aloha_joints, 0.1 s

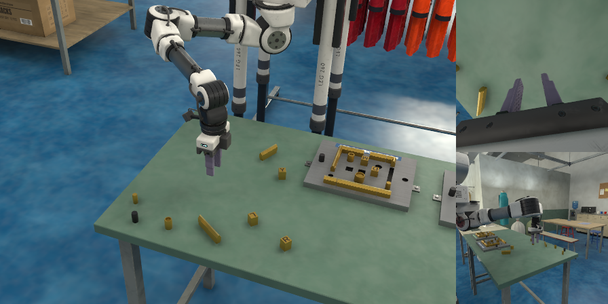R joints 54 102 -97 110 100 -80 -35, 707 6 83, -1 0 -100, -100 1 1, 34. Torso joints 662. Base. Camera 1741 478 927, -76 -31 -57, -39 92 1
[0.940, 1.786, -1.685, 1.924, 1.743, -1.398, -0.608, 0.31, 0.662, 0.000, 0.000, 0.000]

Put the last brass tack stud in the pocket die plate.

[0.963, 1.770, -1.699, 1.767, 1.742, -1.417, -0.784, 0.31, 0.661, 0.000, 0.000, 0.000]
